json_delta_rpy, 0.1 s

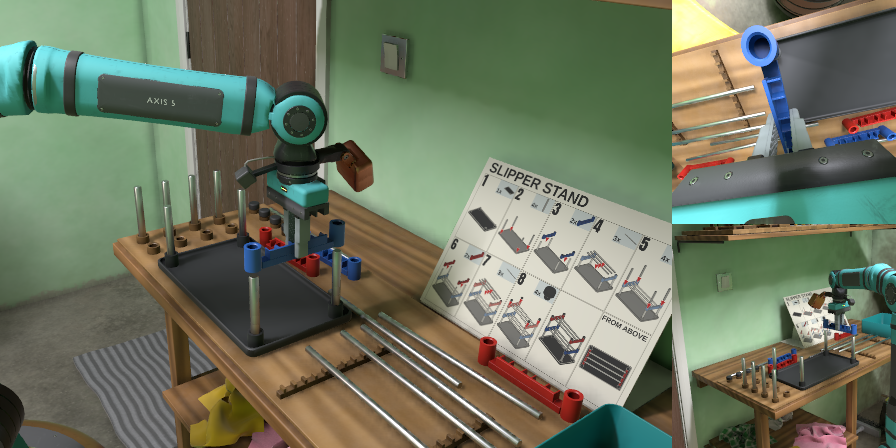R 622 -73 177, -1 1 -100, -37 93 1, 17. Base. Camera 428 -1048 671, 23 88 -41, 97 -25 2

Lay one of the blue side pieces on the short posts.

{"arm": {"position": {"x": 0.0, "y": 0.2, "z": -0.4}, "grip": 0.00}}
